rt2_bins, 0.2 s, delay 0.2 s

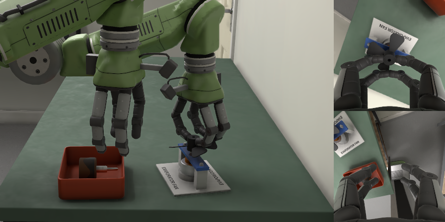R 506 48 998, 0 0 -100, -15 -99 0, 55, tips 18 -36 146, 18 35 146, -18 35 146, -18 -35 147. L 643 233 925, 6 3 -100, -64 77 -2, 17, tips 19 16 130, 18 -17 131, -18 -6 130, -18 4 130. Base. Camera 614 -730 1306, -4 95 -32, 100 5 3

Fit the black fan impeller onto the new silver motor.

0 128 128 128 128 128 128 145 128 128 128 128 128 128 128 128 128 128 128 128 128 128 123 128 128 128 251 128 128 128 128 128 129 128 128 128 128 128 128 128 128 128
